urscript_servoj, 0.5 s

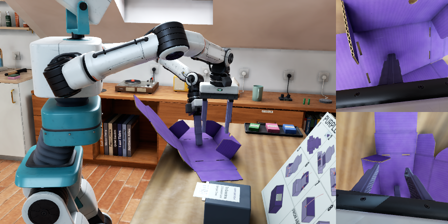R joints 113 16 -120 74 -59 74 -33, 538 -95 959, -1 4 -100, -98 17 2, 70. L joints 97 26 -117 82 -59 48 40, 519 42 856, 0 -43 -90, -2 -90 43, 0. Torso joints 352. Base. Camera 177 -1194 1350, 16 95 -28, 99 -16 2
servoj([1.9658, 0.2832, -2.1029, 1.2833, -1.0317, 1.2883, -0.5761]) # right
rq_move(115) # right
servoj([1.6908, 0.4546, -2.0450, 1.4341, -1.0351, 0.8406, 0.7057]) # left
rq_move(255) # left
set_torso([0.352])
set_base([0.000, 0.000, 0.0000])

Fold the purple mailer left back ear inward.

servoj([2.0377, 0.6305, -2.1901, 1.5227, -0.9310, 1.1305, -0.0493]) # right
rq_move(255) # right
servoj([1.6731, 0.4437, -2.0517, 1.4214, -1.0366, 0.8384, 0.7023]) # left
set_torso([0.350])
